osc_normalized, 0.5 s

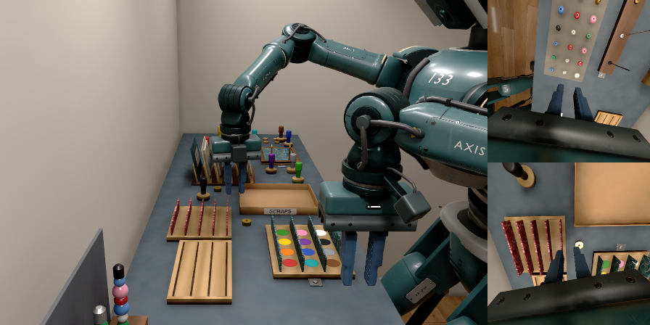R 490 -91 87, -1 -1 -100, -98 -22 1, 20. L 330 364 152, 0 0 -100, 100 1 0, 20. Base. Camera 495 853 466, -2 -95 -32, -100 2 2

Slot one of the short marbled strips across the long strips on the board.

[0.092, 0.104, -0.160, -0.002, -0.003, -0.293, 0.64, 0.000, 0.000, 0.000, 0.000, 0.000, 0.000, 0.63, 0.000, 0.000, 0.000]
